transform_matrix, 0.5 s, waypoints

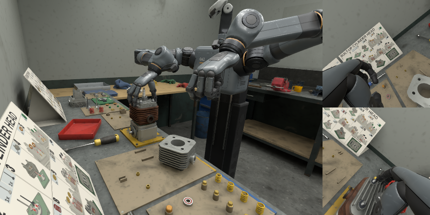R 545 -42 170, -1 -1 -100, 99 -11 0, 90, tips 17 -8 123, 28 98 125, 6 98 125, -17 98 121. L 580 301 257, 0 -1 -100, -99 11 0, 10, tips 18 -28 108, 26 -65 109, 6 -44 74, -13 -40 66. Base. Camera 977 583 379, -62 -73 -29, -77 64 4
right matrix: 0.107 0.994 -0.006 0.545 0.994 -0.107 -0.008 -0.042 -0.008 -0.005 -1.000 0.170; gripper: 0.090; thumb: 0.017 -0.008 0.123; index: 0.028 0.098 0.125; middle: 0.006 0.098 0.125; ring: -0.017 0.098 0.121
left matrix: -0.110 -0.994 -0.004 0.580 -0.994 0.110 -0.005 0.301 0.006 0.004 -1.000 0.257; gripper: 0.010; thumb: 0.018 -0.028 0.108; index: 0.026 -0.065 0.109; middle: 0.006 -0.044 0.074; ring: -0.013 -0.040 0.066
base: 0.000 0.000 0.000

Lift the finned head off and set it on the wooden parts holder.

right matrix: 0.098 0.995 -0.005 0.544 0.995 -0.098 0.000 -0.042 -0.001 -0.005 -1.000 0.183; gripper: 0.075; thumb: 0.018 0.028 0.126; index: 0.026 0.076 0.126; middle: 0.006 0.085 0.125; ring: -0.017 0.093 0.122
left matrix: -0.099 -0.995 0.001 0.580 -0.995 0.099 -0.003 0.300 0.003 -0.001 -1.000 0.257; gripper: 0.011
base: 0.000 0.000 -0.001
